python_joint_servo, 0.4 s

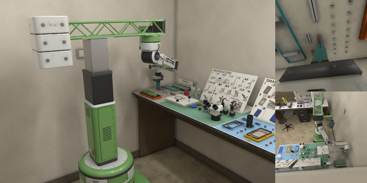R joints -19 70 -92 72 72 -82 1, 737 475 30, 0 0 -100, -100 -2 0, 1. Torso joints 399. Base. Camera -643 -1448 671, 49 83 -28, 86 -51 -3
arm.servo_j([-0.324, 1.228, -1.612, 1.256, 1.255, -1.428, 0.021])
arm.gripper.move(0.001)
torso.move(0.399)
base.move(0.000, 0.000, 0.000)

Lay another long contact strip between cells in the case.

arm.servo_j([-0.317, 1.234, -1.608, 1.272, 1.257, -1.439, 0.027])
arm.gripper.move(0.000)
